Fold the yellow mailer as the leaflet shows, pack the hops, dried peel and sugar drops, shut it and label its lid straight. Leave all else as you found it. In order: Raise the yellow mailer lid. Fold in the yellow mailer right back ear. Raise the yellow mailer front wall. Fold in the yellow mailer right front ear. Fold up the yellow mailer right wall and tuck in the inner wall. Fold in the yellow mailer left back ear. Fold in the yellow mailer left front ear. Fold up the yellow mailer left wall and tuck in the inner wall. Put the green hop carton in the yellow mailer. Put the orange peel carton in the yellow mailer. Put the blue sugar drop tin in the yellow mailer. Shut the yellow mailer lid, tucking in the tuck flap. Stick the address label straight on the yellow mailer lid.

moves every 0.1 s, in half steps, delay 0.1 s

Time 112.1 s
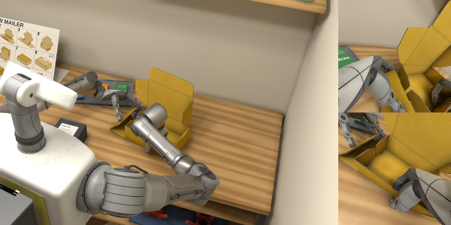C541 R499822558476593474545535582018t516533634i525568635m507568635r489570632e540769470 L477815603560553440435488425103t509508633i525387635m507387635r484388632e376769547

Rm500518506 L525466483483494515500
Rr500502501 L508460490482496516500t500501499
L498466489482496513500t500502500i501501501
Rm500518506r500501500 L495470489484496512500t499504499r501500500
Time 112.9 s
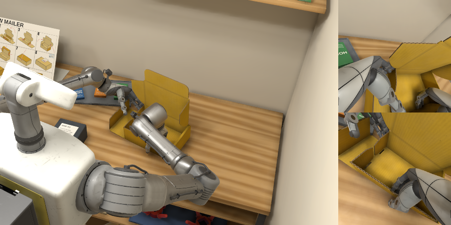C541 R499822558476594474545534582017t516533634i525567635m506567635r488570632e541769470 L481803598559550436448463423103t509510633i525387635m507387635r489385630e373763551

Ri503521503r500501500 L512512486499476498500r499503501e478520483
Rm501521506 L512522486501484497500i500499500r499504502
Ri503523503 L512524488505492497500m500500501r499504502
Rm501522507 L510528489512492497500i499498500r498505502
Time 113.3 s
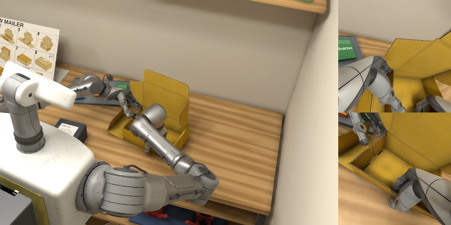C541 R499822558476593474545535582016t516533634i524565635m506566634r488569631e540769470 L483806597567550445457465417103t509510633i526389635m507387635r490384630e368766548

Ri504524503m501523507r501501501 L508522490517488494500i499499500m499501501
Ri504525503m501524507 L507516489520478495500r498505502
Ri504526503m501525507 L507514484519470496500
Rr500501501 L506514482519466496500
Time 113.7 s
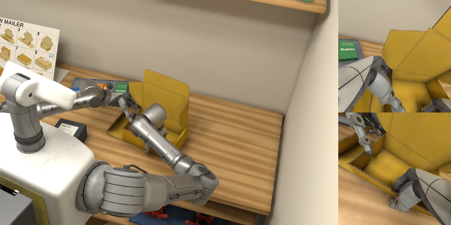C541 R499822557476593473545535582016t516533634i525565635m506565634r489568631e540769470 L484809596573555459465478409103t509510633i525387635m506387636r488386631e366773543

Ri504527503m501526507 L506514482517464494500r500505502
Ri504528503 L506512487511474495500
Rm501527507 L504508491505486497500
Ri504529503r499502501 L504508495i500502501
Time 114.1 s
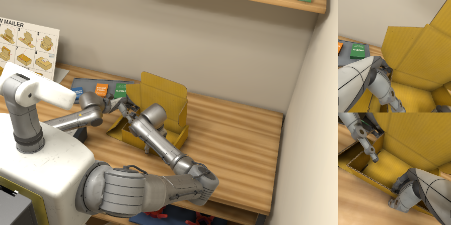C541 R498822557476593473545535582016t516533634i525565634m506565634r489568631e540769470 L485810595580556479482488402103t509510633i524386634m506387636r489386632e368787529

Ri504530503m501528507 Lr499505501
Rm501529507
Ri504531503r500503500 Li501502501r499505501
Ri504532503 L502504496498498501500
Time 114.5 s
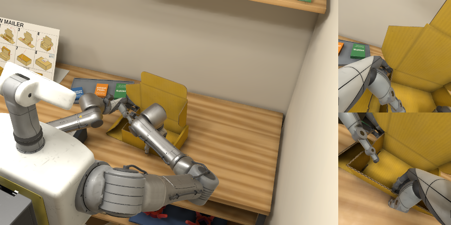C541 R498822557476593473545536582016t516533634i524565634m506565634r488568631e540769470 L485811595581555480483489402103t509510633i524388635m506387636r489387631e369788528

Rm501530507 L504494502492510502500
Ri504533503r500503501 L506482510486522504500
Rm501530507r500502501 L503472517483528503500r499503501
Ri505533502m501530507 L496470521484532505500
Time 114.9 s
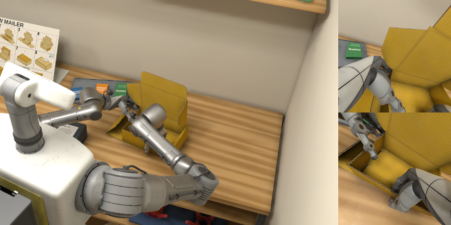C541 R498822557476593473545535582017t516533634i524567635m506566634r489570631e540769470 L485808595578554467473482406103t509510633i524388635m506387636r488390632e367782535

L482474525487534506500r500499500
Rm502530506 L472476527489532505500i502501500
Ri505532502 L463478527493526504500i501500500r500498500e499440540
Rr500500501 L456484527498520501500i500499500r501497499e494460525
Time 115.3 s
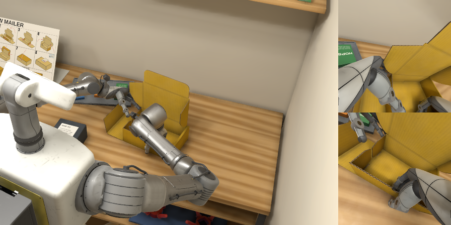C541 R498822557476593473545535582018t516533634i525568635m506567635r489570632e540769470 L481803599567551445453472416103t509510633i526389635m506387636r488390632e365764550

L449492528503514498500
Ri504530502r500499500 L446494530507510496500
L443496530508506498500
Ri504530503 L443496530509506495500
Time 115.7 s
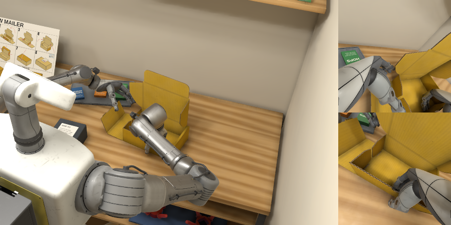C541 R498822557476593473545535582019t516533634i525568635m507568635r489569632e540769470 L469800604563551441444476420103t509510633i525389635m506387636r489387631e362759552

Ri504529503 L445498529509506495500
L447502528509506495500
Ri504529503 L447508525512502493500
Ri504528503 L446516523516500488500
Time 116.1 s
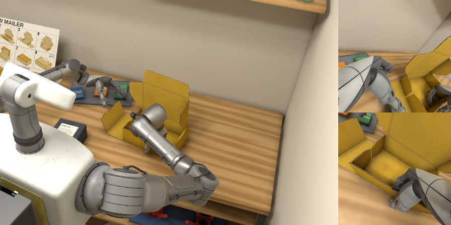C541 R498822557475593473545535582018t516533634i525568635m507568635r489569632e540769470 L457799610562553442441484421103t509510633i525389635m506387636r489387631e357759551

L447522520518500487500
L450522518516500488500
Rm501528507 L470516511509500492500
Ri503528503
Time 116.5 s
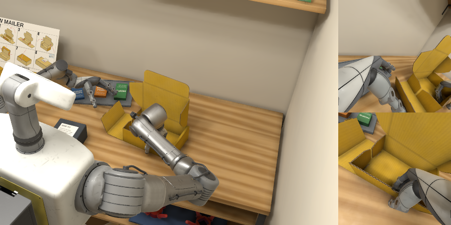C541 R498822557475593473545535582018t516533634i525568635m507568635r489569632e540769470 L446803614567554449440499420103t509510633i525389635m506387636r489387631e352763547

L501504502
Ri503527503 L503502501500500500500
hold
Rt500501500i502516503m501516505r500498500
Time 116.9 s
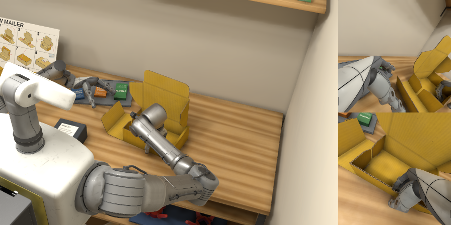C541 R498822557475593473545535582018t516533634i525568635m506568635r489569632e540769470 L445804614568553449440501420103t509510633i525389635m506387636r489387631e352764546

R504532495t500502499i501505501m500505502 L513512499512500500500
R505528497t501509498i500498500m500500501r500496500 L526524496526500501500
R506520499t502518494i499493498m500498499 L531530493533500501500
R505510497t503527490i499490497m500498500 L532528488533500501500e505522485
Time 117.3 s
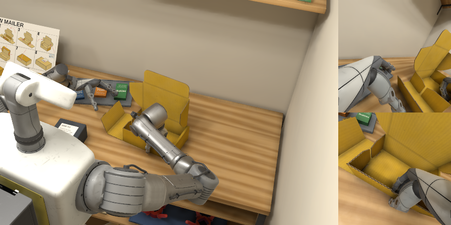C541 R499823558475593473545536582008t517538633i524562633m506562632r489563631e540769470 L449807614568559456440510421103t509510633i525389635m506387636r489387631e352766545

R506494494t503526489i499490497m500499500r500501501 L534530482525500499500
R507478496t502525489i499492497m500498500r500500501 L537532480516500500500
R504466500t501520492i498489496m500495499r500497500 L539534476
R503460501t501515494i498491497r500496500 L537532475
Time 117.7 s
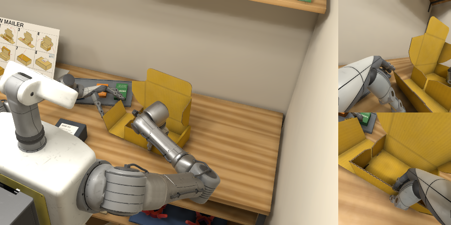C541 R500820558475592471545537581000t518546631i524560633m506562633r489563631e541768471 L456815612568565466440522423103t509510633i525389635m506387636r489387631e354771542

R503460501t500510496i499493498m500496499r500496498 L524522481i499499500
R503462501t499505498i500496499m500499500r500497499 L511506491
R502476499t499501499i500499499m500500501 L515500491
R501490497t498499500i500501500m500501500r500499500 L526498484
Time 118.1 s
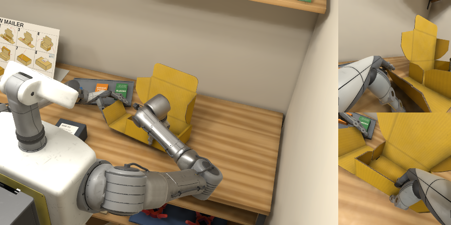C541 R501812559474592471545537581000t518545632i524560634m506561634r489561631e542765472 L460818609568565466440522423103t509510633i525388635m506387636r489387631e357774540

Rt498497501m500501500 L533498480
Rt499498501i500499500m500499500 L533498480
Rt500503500m500500501 L531498481
Rt500504499i500499500r500503500 L531498481
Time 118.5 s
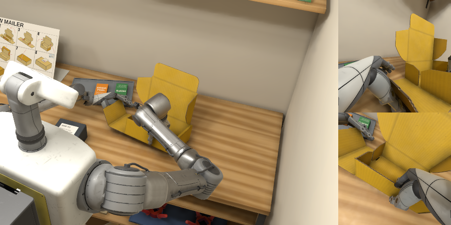C541 R501812559474592471545538581003t517542633i524561634m506562634r489561631e543765472 L467818606568565466440522423103t509510633i525387635m506387636r489387631e359775540

R498510497t500502499r500501500 L521498488
R498524497t499500500i500501501 L509498492
R497532495t499498501m500501500
R497532495i501502501e495508499
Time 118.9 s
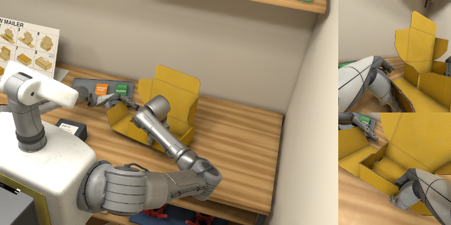C541 R500815559474592471545538581003t517542633i524561634m506562634r489562631e542766472 L470818604568565466440523424103t509510633i525387635m506387636r489387631e361775540

R497532495t499499501 L501498497500500500500m500500499
R497532495
R499530494t500499500m500502501r500501500 Lm500501500
R499524494t500498500i500502501r500502500
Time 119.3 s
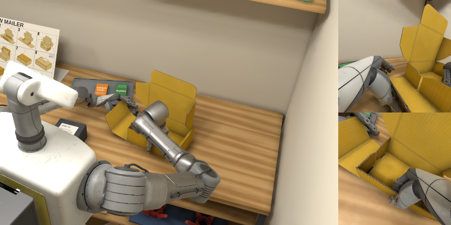C541 R500822558474592471545538581006t517540634i525562635m506562634r489562631e541768471 L470819604568565466440523424103t509511633i525387635m506387635r489387631e361776540

R499524494t499494500i500506501m500505501r500506500
R498530492t499494500i500508501m500508502r500506500
R498530489t499494500i501511502m501510503r500507501 Lt500498500
Rt500498500i501513503m501512505r500508502
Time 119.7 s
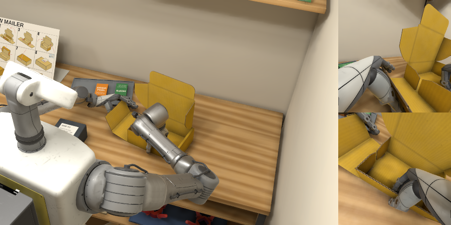C541 R500823559475593473545536582008t516535634i524559632m506559631r489562629e540769471 L470818604568565466440523424103t509510633i525387635m507387635r489387631e361775540

Ri501514504m501514506r500509503 Lt500499500
Ri501516504m501516506r500510503
Ri501517505m501517507r500511504 L503498501
Ri501518505m501518507r500511504 L507498508
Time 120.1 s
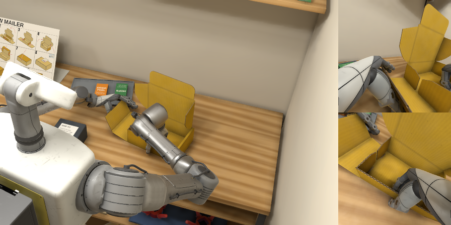C541 R499823559476593473545536582011t516533634i524561632m506561631r489564629e540769471 L470818604568565466440523424103t509510633i525387635m507387635r489387631e361776540

Ri502519505m502519507r500512504 L512498516500502500500
Ri502520505m502520508r500512504 L514498519
Ri502521505m502521508r500513504 L514498519t500497500
Ri502522505m502522508 L514498519498502501500t501496501
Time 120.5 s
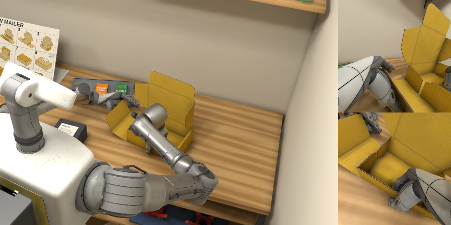C541 R499823558476593473545536582012t516533634i524562633m506562632r489565630e540769471 L472818607568565465439523424103t509512632i525387635m507387635r489387631e365775541

Ri502523505m502523508r500514504 L515498521t501495501
Ri502524505m502524508 L522500510493500504500t501494501
Ri503525505m502525508r500514504 L530500496487500510500e520478518
Ri503526505m503526508r500514504 L533496489482500509500e519478519
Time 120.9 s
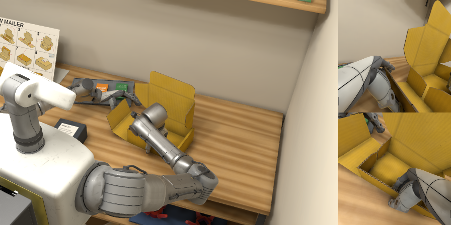C541 R499823558476593473545536582014t516533634i524563634m506563633r489567631e540769471 L475818609566565462437520425103t509510632i525387635m507387635r489387631e371773544

Rm503527508 L530494489479498508500
Ri503526504 L527494486475496508500t500498501
Ri503527504m503528507r500514503 L522496487470496509500
Ri503528504m503528507 L520496483470498509500
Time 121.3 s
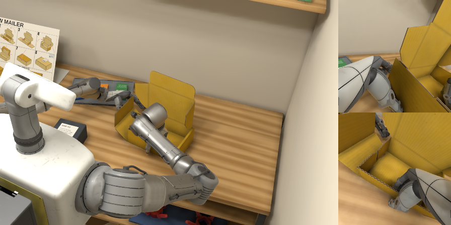C541 R499822558476593473546536582014t516533634i524564635m506564634r489568631e540769471 L480816606562562452437503422102t509506633i525387635m507387635r489387631e375769548

Ri503529504m503529507 L521498480472498508500t500499500
Ri504529503 L522496478478498506500
Ri504530503m502530507 L522494478486498504500t500501499
Ri504531503 L525492480490500503500
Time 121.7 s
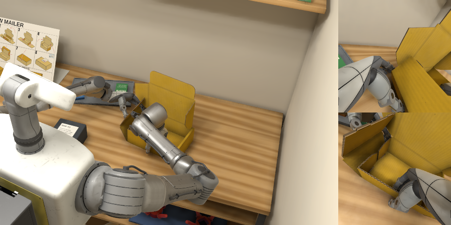C541 R499822558476593473546536582015t516533634i524564635m507565634r489569631e540769471 L484814601560555442438487423100t510504634i525387635m507387635r489387631e378766549

Ri504531503m502530507 L527494483491500505500t500502500
Ri504531503m502531507 L522496489t500501500
Ri505532503r499512503 Lt500500501
hold
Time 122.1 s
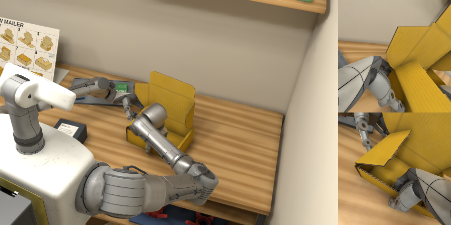C541 R499822558476593473545536582015t516533634i524565635m507565635r489569631e540769471 L488813598559554440438482423101t510505633i525387635m507387635r489387631e380766550

Ri505533502m502532506 Lt500501500
hold
R504536495499500505500i505534502r499511503 L503500501497498502500
R505534497502504511500m502533506 L503492501493498504500
R507532496502506515500 L500488500491496505500
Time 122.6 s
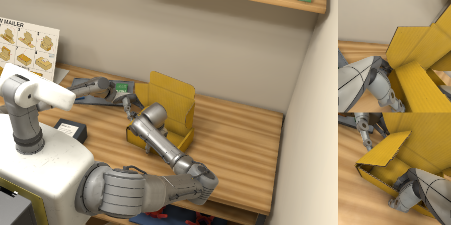C541 R499822558476593473545535582017t516533634i525567635m507566635r488570631e540769471 L488813598559553439439481423101t510505634i525387635m507387635r489387631e380765550

R509532495503508517500r500510503 L502486499490494506500
R508532493504508519500i505528502m501531506 L501488497488494507500
R506532494504508519500i504525502m501530506 L501488495488492507500
R506532494502506515500i503522502m501529506 L503492489488488507500
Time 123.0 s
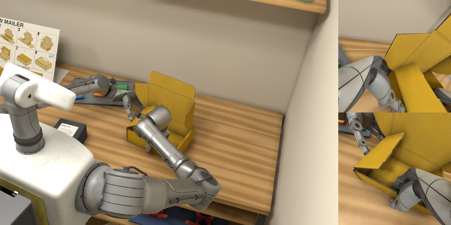C541 R500821558466592479546535581022t516533634i526574636m507570635r488570631e542771466 L488810597559551438442473423102t509506633i525387635m507387635r489387631e378763551

Ri502519502m501527506r500509503 L504496488490482506500e475494501
Ri502517501 L510500485495480503500
Ri501515501 L514506485501478502500
Ri501513501m500525505 L515510486507478500500
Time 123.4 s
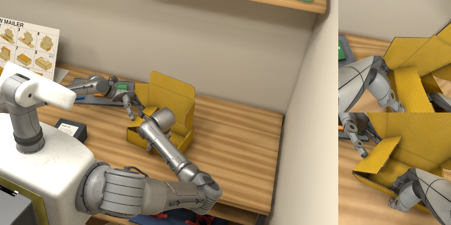C541 R500821558461591483546535581024t516533634i527576637m507571636r488569632e543772464 L488808595564550441452466419103t509508633i525387635m507387635r489387631e373762552

Ri500512501r501509503 L514512489516480495500
Ri500510501m500525505 L513514487522480494500
Ri500508501m500524505 L512516486522476494500
Ri500507501m501524506 L511514484522470494500i501502501
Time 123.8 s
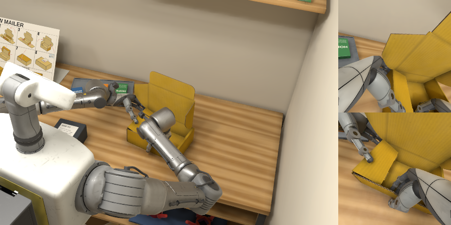C541 R500821558461591483546535581023t516533634i526576637m506570636r489569631e543772464 L490809594572554456465474410103t509509633i524386634m507387635r489387631e369769547

R500534493i499506501m501523506 L509514483520470495500
Ri499505501r500510503 L507514484517474497500i501504501
Ri499504501 L505510490i502506502
Ri499502501m501523506 L504508495506496499500
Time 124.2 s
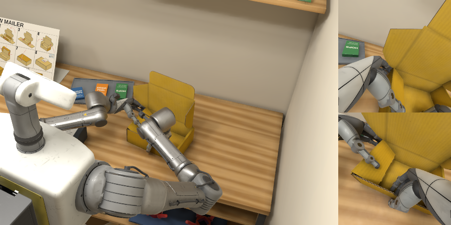C541 R500821558461591483547535581022t516533634i526574637m506569635r489568631e543772464 L491810593580556477483485403103t509507633i524385634m507387635r489387631e371785533

Ri498501500 Li502506502
Ri498500500m501523506r499511503 Li502507502
Ri498500500r499512503 L504504495504498500500
R501532490498502508500i499499500m501523506 L499504498505488501500i502507502
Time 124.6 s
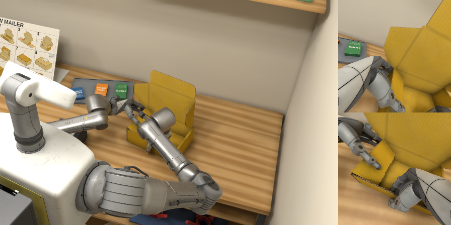C541 R500821559461591483547535581021t516533634i525573637m506568635r489567631e543772464 L491811593581555480485486402103t509508633i525386634m507387635r489387631e372786531

R501532490501504513500i499498500 L494504501505474504500
R502530487501504518500r499513503 L489506502501466506500e534542444
R502530487502504520500i500497499 L487506501499462505500i500501500e538536447
R502532487502506520500i501497499r499513504 L485506498500462507500i499498499
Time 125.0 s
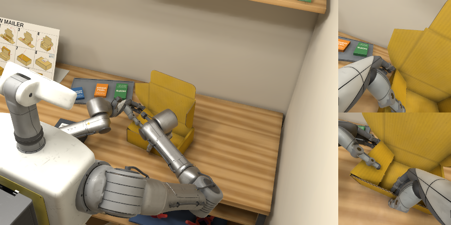C541 R500821559456589486546536581020t516533634i524571637m506568635r489567630e543774461 L490811594582557493501486401101t509508633i527394637m507387635r489387631e376792523

R500532488501506518500m501522506r498514505 L484506493500464507500t500497501m500502500r500502500
R500532488503506517500 L487506494500470507500i499493498e530518465
R500532488504506519500 L491508494500478507500t500498501m500501500r500501500e518508484
R500532488502508520500 L496506493500486507500t500499500i500495498r500503500e512504493
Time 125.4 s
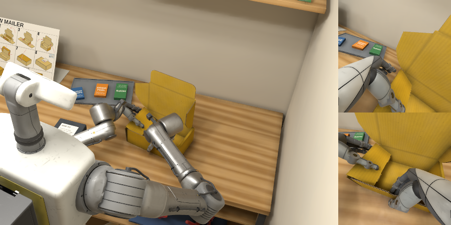C541 R501821558448585492545536582019t516533634i525568636m507569636r489567630e544776457 L486811594578561512526486405097t509506634i525396637m507389635r489388631e383798514

R498534489502508520500m501520505r497515506 L498504492500492504500t500494501i500497499m500502500r500505500e510504494
R497534488502506520500m501519504 L499504491500494504500t500484502i500503501m500505501
R496534486501506518500m500518504 L499506494500496504500t500480501i500505501m500507500
R495536489499506514500m500516503r496517506 L499506494500496504500t500474501i499509502m500508501e503500501
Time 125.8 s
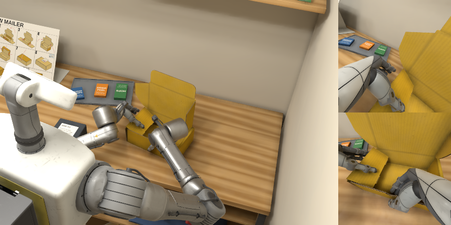C541 R502820558440580498545536582020t516533634i525568636m507572637r490567630e545778452 L485811592575563518534487407091t510501635i525395637m507391635r489393631e385799512

Rm500513503 L497506495501496506500t500475499i499509501m500506500e499498505
Rm500511503 L496506498501496506500t500478499
Rm499510502r495518506 L496508500500494504500t499482499i500503500
R491536489m499509502 L495508499500494504500t499484499i500501500e500498504
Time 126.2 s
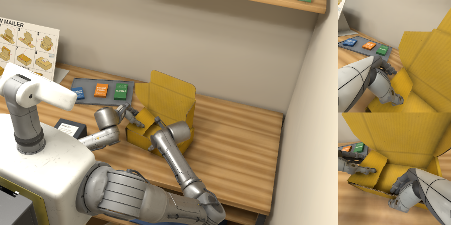C541 R502820558437577501545536582021t516533634i525568636m507574638r490566630e545779451 L486811590573565520537488408069t512488636i524406639m507399636r489393631e386799512

Rm499507502 L495508499501496506500t499485499e494494513
Rm499506501r495519506 L495508499500496507500t498486499e498496508
Rm500504501 L495508499499496505500t498488499e503500501
Rm500503501r494520506 L493508497500496504500t498488499e501498502
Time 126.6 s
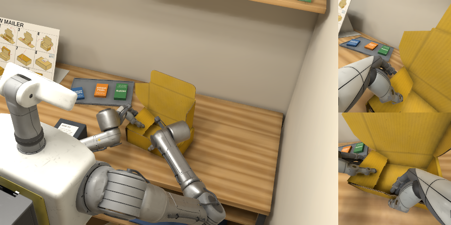C541 R502820558437577501545536582021t516533634i525568636m507574638r489566630e545779451 L486811588571567523540488409065t513484636i524407639m507399636r489393631e386798513

Rm500502501 L493508497501496506500t498489499e498496508
Rm500501500 L493510497500494507500t498490499e501496506
Rm500499500r494521506 L491510496500494507500t498491499e505500501
Rm500499499r494522506 L491512496501494509500t498492499e504498502
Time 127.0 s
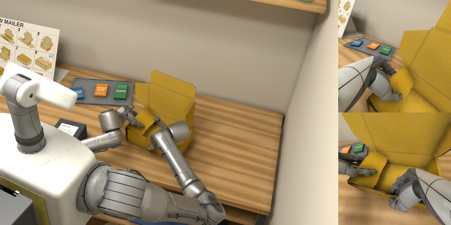C541 R502820559437578501545535582021t516533634i525568636m506574637r489566630e544779451 L486811587569568525544489411061t513480636i524407639m507399636r489393631e387798514

Rm500497499 L491514496501492509500t497493499e502496508
Rm500496499r494523506 L491514496499492510500t497494499e500494512
Rm500496499 L490516495499494510500t497495499e501494513
Rm500497499r494524506 L490518495499494510500t497495499e498494513
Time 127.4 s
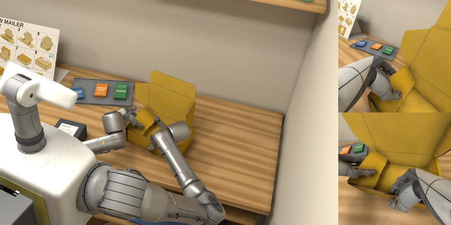C541 R502820559437578501545535582020t516533634i525568636m506571636r489565630e544779451 L486811586564571529549490414058t514477636i524407639m507399636r489393631e389797515

L490518495500492512500t497496499e501492513
Rr493525506 L492510498499492510500t497497499e507490515
L492510498496490509500t497497499e510490513
Rr493526505 L492512498495488510500t497497499e516494507
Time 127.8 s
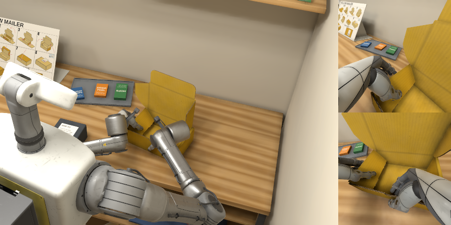C541 R502820559437578501545535582019t516533634i525568636m506568636r489565630e545779451 L484813585559574532555493417056t514475635i524407639m507399636r489393631e389795517

L493510497495488510500t497498500
Rr493527505 L495510499496490509500t497498500
L495510499496490509500t497499500
L495512499497488511500t497498499
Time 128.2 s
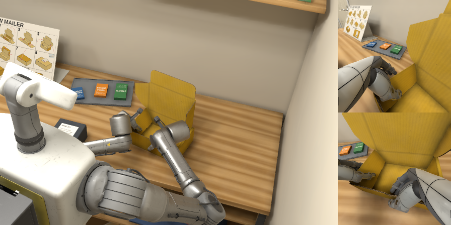C541 R502820559437578501546535582018t516533634i525568636m506568636r488566630e544779451 L483815585551579535562494422055t514475635i524407639m507399636r489393631e393794518

Rr494526505 L495512499497488511500t497498499
L496512500497490511500t497497499
L494510501497490511500t497497500
L494510501499492510500t497496500
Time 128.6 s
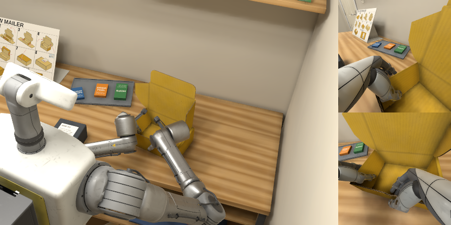C541 R502820558437578501546535582018t516533634i525568636m506568636r488567630e544779451 L482817584543582537569496427057t514476635i524407639m507399636r489393631e398794517

L497510502500494507500t497496500
L498510501500496507500t497495499
L497508502498496508500t497496499
Rr494526506 L498508504498496508500t497495499
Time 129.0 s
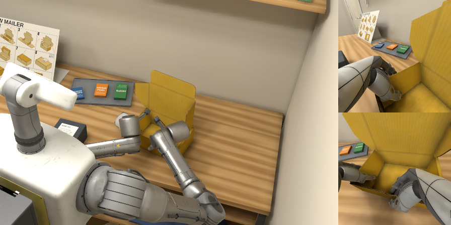C541 R502820558437578501546535582018t516533634i525568636m506568636r489567630e544779451 L482817584537585538572500431058t514477636i524407639m507399636r489393631e402793517

L498508504500496507500t497496499
L498510501500496507500t497495499
L499510503500496507500t497492499i500502500m500501500
L498508504499496505500t499486497i500507500m500512499r500501500
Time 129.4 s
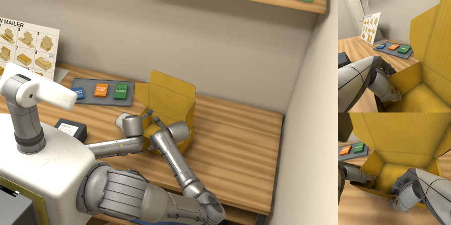C541 R502820558437578501546535582018t516533634i525568636m506568636r489567630e544779451 L482818584532586539574502433058t514477635i524407639m507399636r489393631e405792517

Lt501477492i500519495m500518498r500505500
L496504505494500494500t501476492i500518495m500517498r500508500
L492500507489502486500t502473490i500518494m500515498r500510500
Rr494526506 L489494509486502481500t503472490i500513496m500514498r500511500e477504505
